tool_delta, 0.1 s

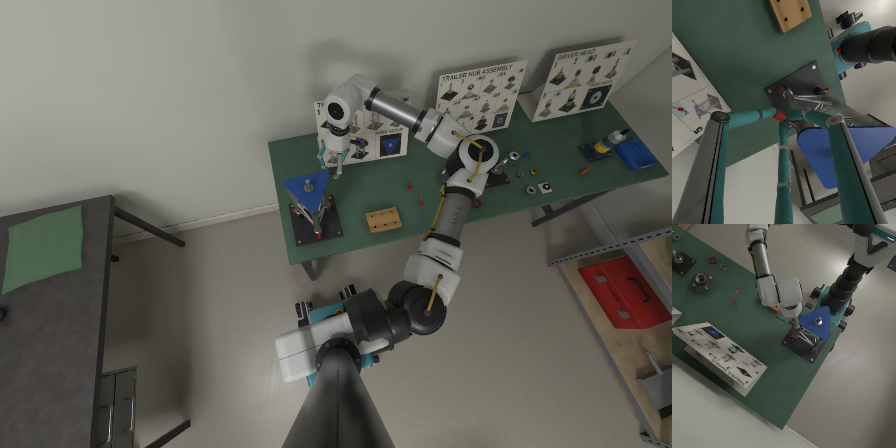R -13 797 505, -10 99 -9, -69 -13 -71, 13, tips 0 -20 200, 8 5 200, -9 5 201. Base. Camera 1866, 0 93 36, 100 0 0

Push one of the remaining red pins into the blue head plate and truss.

R500508501500500500487t500504499i493496497m508496498 B500500500
